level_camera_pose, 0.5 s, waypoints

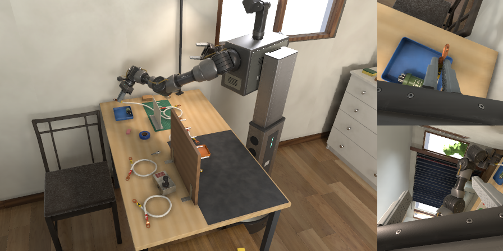R 65 744 1926, -92 -14 -37, -29 88 38, 110. L -421 1034 1770, -51 79 -33, -51 4 86, 9. Base. Camera 1924, 2 57 82, 100 -3 0
R516686732408486463471588538110 L395758692449579467449504586009 B500500500

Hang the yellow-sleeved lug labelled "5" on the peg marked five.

R516686731 L403741698421561506475459588000
